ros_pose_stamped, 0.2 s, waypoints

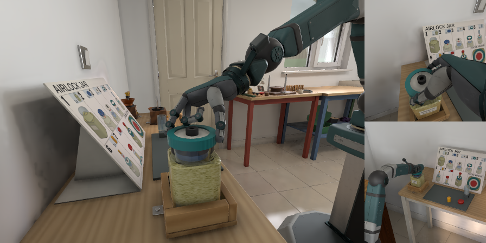R 762 159 157, 38 59 -71, 83 -55 -1, 61, tips 15 -5 124, 15 96 125, 6 45 63. Camera 827 453 267, -15 -95 -28, -99 17 -4
pose: {position: {x: 0.7623, y: 0.1590, z: 0.1568}, orientation: {x: -0.816, y: -0.436, z: -0.333, w: 0.185}}
gripper: {position: 0.0606}
thumb: {thumb_x: 0.0146, thumb_y: -0.0051, thumb_z: 0.1242}
index: {index_x: 0.0146, index_y: 0.0965, index_z: 0.1252}
middle: {middle_x: 0.0065, middle_y: 0.0446, middle_z: 0.0629}

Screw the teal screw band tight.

pose: {position: {x: 0.7651, y: 0.1610, z: 0.1590}, orientation: {x: -0.816, y: -0.450, z: -0.316, w: 0.177}}
gripper: {position: 0.0638}
thumb: {thumb_x: 0.0142, thumb_y: -0.0084, thumb_z: 0.1242}
index: {index_x: 0.0139, index_y: 0.0997, index_z: 0.1253}
middle: {middle_x: 0.0065, middle_y: 0.0447, middle_z: 0.0630}
